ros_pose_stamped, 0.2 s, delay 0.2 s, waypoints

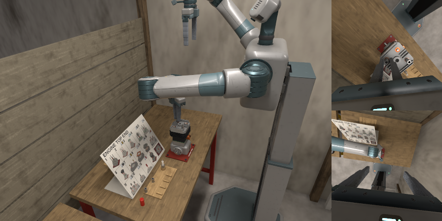R 438 -61 705, 0 0 -100, 0 -100 0, 128. L 493 42 241, 0 0 -100, -81 59 0, 23. Base. Camera 50 1110 977, 38 -78 -50, -91 -40 -6
right_pose: {position: {x: 0.4384, y: -0.0610, z: 0.7049}, orientation: {x: 1.000, y: 0.000, z: -0.001, w: 0.000}}
right_gripper: {position: 0.1280}
left_pose: {position: {x: 0.4929, y: 0.0423, z: 0.2409}, orientation: {x: -0.451, y: 0.892, z: 0.001, w: 0.002}}
left_gripper: {position: 0.0231}
base: {forward: 0.0000, left: 0.0000, turn_left: 0.000}

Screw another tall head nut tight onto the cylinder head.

right_pose: {position: {x: 0.4378, y: -0.0605, z: 0.7047}, orientation: {x: 1.000, y: 0.000, z: 0.000, w: 0.000}}
left_pose: {position: {x: 0.4939, y: 0.0426, z: 0.2416}, orientation: {x: -0.846, y: 0.533, z: 0.000, w: 0.002}}
